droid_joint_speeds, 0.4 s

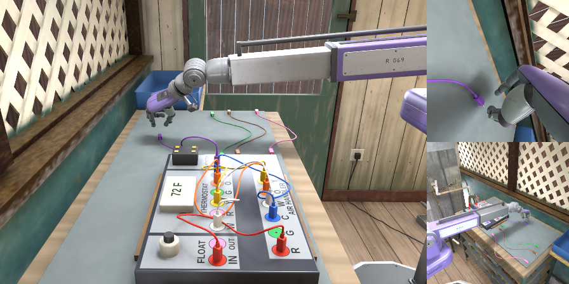R joints 7 84 247 -21 -41 -14, 890 -157 69, 6 -50 -87, 99 13 0, 9, tips 15 28 122, 15 68 123, 6 36 87, -8 32 78, -18 32 71. Torso joints 686. Base. Camera 738 908 467, -2 -92 -40, -100 2 0

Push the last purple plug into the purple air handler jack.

[-0.08, -0.09, -0.007, -0.57, 0.11, 0.30, 0.90, 0.000, 0.000, 0.000, 0.000, 0.000, 0.000, 0.000, 0.000, 0.000, 0.000, 0.000, 0.000, 0.000, 0.000, 0.000, 0.000, 0.000, 0.000, 0.000]
